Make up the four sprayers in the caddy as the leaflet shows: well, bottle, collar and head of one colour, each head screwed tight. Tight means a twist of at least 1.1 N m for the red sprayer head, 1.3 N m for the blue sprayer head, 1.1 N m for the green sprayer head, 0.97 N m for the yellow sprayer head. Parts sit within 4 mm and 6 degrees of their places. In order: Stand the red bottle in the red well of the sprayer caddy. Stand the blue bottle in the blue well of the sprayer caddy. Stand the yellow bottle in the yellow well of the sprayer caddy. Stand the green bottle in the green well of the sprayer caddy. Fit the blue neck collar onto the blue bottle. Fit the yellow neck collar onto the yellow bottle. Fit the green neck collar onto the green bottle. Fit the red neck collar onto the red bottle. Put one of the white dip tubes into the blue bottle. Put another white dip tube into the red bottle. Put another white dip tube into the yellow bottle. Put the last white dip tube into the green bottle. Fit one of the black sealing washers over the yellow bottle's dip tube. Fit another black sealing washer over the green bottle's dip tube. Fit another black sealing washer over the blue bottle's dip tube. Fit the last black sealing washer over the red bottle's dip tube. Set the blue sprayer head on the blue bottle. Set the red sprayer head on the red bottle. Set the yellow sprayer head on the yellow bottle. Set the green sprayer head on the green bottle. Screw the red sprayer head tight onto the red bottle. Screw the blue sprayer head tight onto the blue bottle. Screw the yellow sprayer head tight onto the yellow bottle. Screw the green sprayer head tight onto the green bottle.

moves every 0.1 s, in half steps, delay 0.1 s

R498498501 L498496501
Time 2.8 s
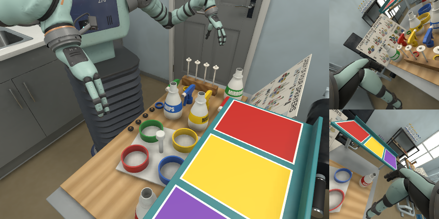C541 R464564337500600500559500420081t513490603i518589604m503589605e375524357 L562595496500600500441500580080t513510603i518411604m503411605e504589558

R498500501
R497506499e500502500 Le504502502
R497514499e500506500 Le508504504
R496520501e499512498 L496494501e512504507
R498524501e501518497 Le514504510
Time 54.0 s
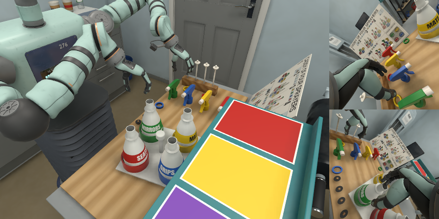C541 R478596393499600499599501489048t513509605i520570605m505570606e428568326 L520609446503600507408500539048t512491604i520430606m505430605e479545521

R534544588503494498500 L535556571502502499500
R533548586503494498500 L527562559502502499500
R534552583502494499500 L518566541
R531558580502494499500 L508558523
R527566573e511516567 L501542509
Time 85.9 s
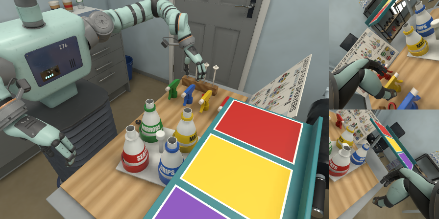C541 R445587316500600500594500467039t513514605i520564605m505565606e353546297 L531604427499600499425500566047t512491605i520430605m505431605e490559514

L559554564502456499500
L556564559502460499500
L547570548502468499500
L532570534501482497500
L518562519501492497500
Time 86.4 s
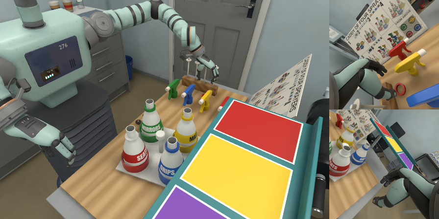C541 R445587316500600500594500467039t513514605i520564605m505565606e353546297 L547620444499600500405499532048t512491605i520430605m505431605e489563516

L506546508
L498526501
L497510499
hold
hold
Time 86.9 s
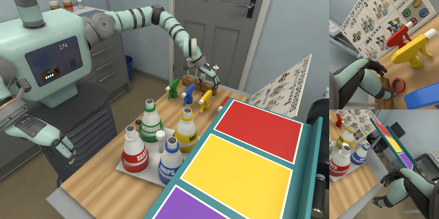C541 R445587316500600499594500467039t513514605i520564605m505565606e353546297 L550632446500600500404500528048t512491605i520430605m505431605e489569515

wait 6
L499496498
hold
hold
hold
L497506499
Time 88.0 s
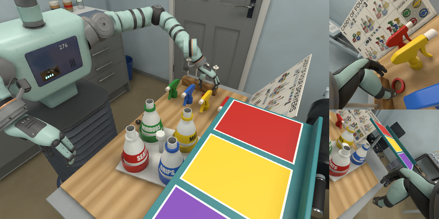C541 R445587316500600500594500467039t513514605i520564605m505565606e353546297 L550632446500600500404500529048t512491605i520430605m505431605e490569515

L497516499
L497532499
L498542501
L498540501
L498532501
